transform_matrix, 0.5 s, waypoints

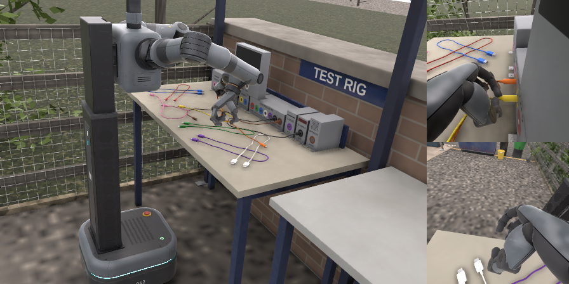R 278 -439 992, 4 -47 -88, -97 18 -14, 18, tips 17 22 108, 26 70 109, 6 44 75, -13 40 67. L 655 213 877, 48 16 -86, 41 -91 6, 0, tips 15 -41 107, 24 -53 109, 6 -44 65, -13 -42 59. Base. Camera -472 -1674 1568, 45 79 -41, 88 -46 7
right matrix: -0.229 -0.973 0.038 0.278 -0.863 0.185 -0.470 -0.439 0.450 -0.140 -0.882 0.992; gripper: 0.018; thumb: 0.017 0.022 0.108; index: 0.026 0.070 0.109; middle: 0.006 0.044 0.075; ring: -0.013 0.040 0.067
left matrix: 0.774 0.409 0.484 0.655 0.380 -0.911 0.160 0.213 0.506 0.060 -0.860 0.877; gripper: 0.000; thumb: 0.015 -0.041 0.107; index: 0.024 -0.053 0.109; middle: 0.006 -0.044 0.065; ring: -0.013 -0.042 0.059
base: 0.000 0.000 0.000

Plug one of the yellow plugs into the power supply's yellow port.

right matrix: -0.228 -0.973 0.037 0.281 -0.864 0.185 -0.469 -0.439 0.450 -0.139 -0.882 0.991
left matrix: 0.778 0.404 0.481 0.652 0.376 -0.913 0.157 0.212 0.502 0.059 -0.863 0.876; gripper: 0.006; thumb: 0.017 -0.029 0.108; index: 0.025 -0.063 0.109; middle: 0.006 -0.043 0.075; ring: -0.013 -0.040 0.066
base: 0.000 0.000 -0.001
